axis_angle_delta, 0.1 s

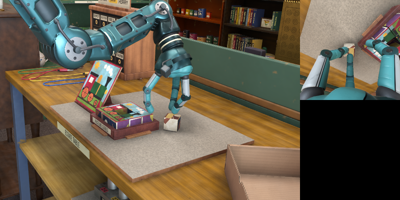R 509 133 83, -1 1 -100, -51 86 1, 38, tips 0 -14 152, 47 27 152, -12 7 152. Base. Camera 241 -718 406, 23 92 -33, 97 -22 4

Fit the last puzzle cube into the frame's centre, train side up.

position: 0.2 -0.2 -1.0; rotation: -0.50 -0.43 -0.75 0.9; thumb: 0.0 0.0 0.0; index: 0.0 0.0 0.0; middle: 0.0 0.0 0.0
